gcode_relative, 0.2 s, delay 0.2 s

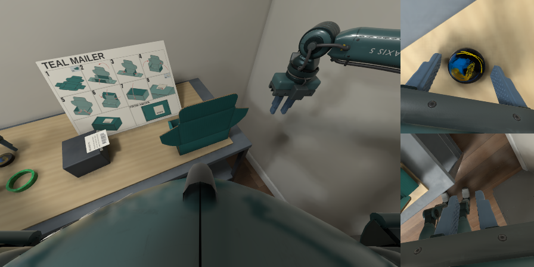R 474 -260 167, 1 1 -100, 1 -100 -1, 26. L 369 722 31, 6 17 -98, 95 -32 0, 76. Base. Head 0 52. Camera 105 0 510, 62 0 -79, 0 -100 0

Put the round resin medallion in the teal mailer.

T2 G91 G1 X0.1 Y0.1 Z-0.4 A0.0 B0.3 C-0.1 S17.9
